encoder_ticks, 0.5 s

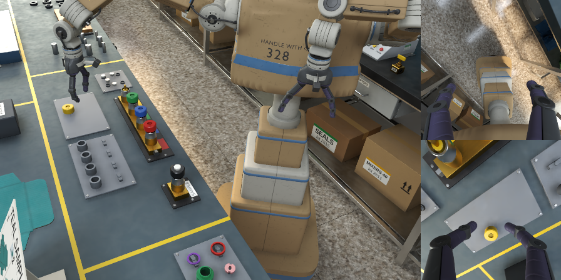R joints -1 116 -46 75 -47 37 81, 167 -722 84, 0 1 -100, 100 -3 0, 50, tips 0 -34 145, 0 33 147. L joints 121 -2 -89 106 -81 29 -70, 282 31 193, 0 0 -100, 0 -100 0, 126, tips 0 75 146, 0 -74 147. Torso joints 502. Base. Camera 1257 -131 828, -77 -9 -63, -15 99 4
2038,3371,1520,2906,1508,2470,2966,50,0,-34,145,0,33,147,3425,2029,1032,3248,1127,2373,1248,126,0,75,146,0,-74,147,502,0,0,2048

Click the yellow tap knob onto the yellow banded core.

1664,3291,1712,2605,1612,2630,2936,50,0,-34,146,0,33,146,3426,2030,1033,3250,1126,2373,1249,126,0,75,146,0,-74,147,502,0,0,2048
